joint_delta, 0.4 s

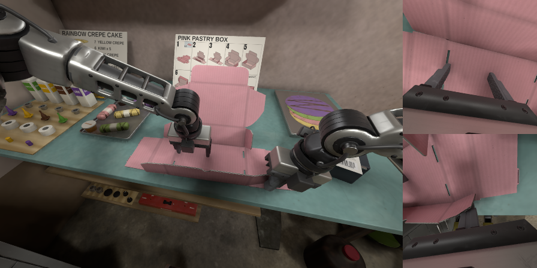R joints 112 47 -123 126 -87 53 -106, 357 -120 30, 7 26 -96, 2 -97 -26, 0. L joints 110 28 -123 111 -98 60 -95, 448 103 17, 27 1 -96, 2 -100 0, 86. Torso joints 308. Base. Camera 121 15 389, 74 14 -66, 18 -98 0

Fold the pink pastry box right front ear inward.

R460395554345616538414500 L486499492495495490496501 T499 B500500500
